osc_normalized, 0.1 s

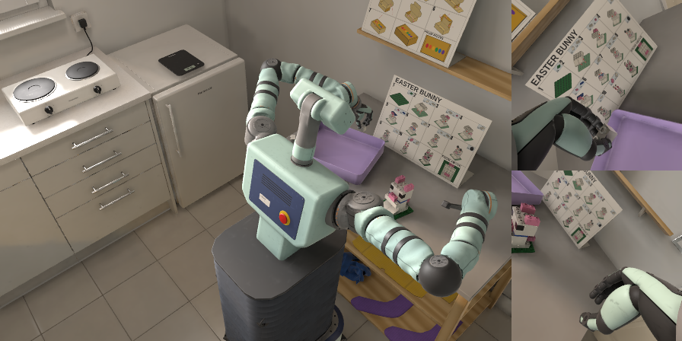R 384 -415 212, -2 -1 -100, 98 18 -2, 24, tips 13 21 104, 18 57 105, 4 58 106. L 541 142 180, 0 1 -100, -98 21 0, 11, tips 13 -27 104, 17 -51 105, 3 -49 105. Base. Camera -619 -704 1298, 42 58 -70, 78 -63 -5

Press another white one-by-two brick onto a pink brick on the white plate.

[0.000, 0.000, 0.000, 0.000, 0.000, 0.000, 0.40, 0.000, 0.000, 0.000, 0.000, 0.000, 0.000, 0.000, 0.000, 0.000, -0.047, -0.154, 0.001, 0.001, 0.004, -0.219, 1.00, 0.000, 0.000, 0.000, 0.000, 0.000, 0.000, 0.000, 0.000, 0.000, 0.000, 0.000, 0.000]
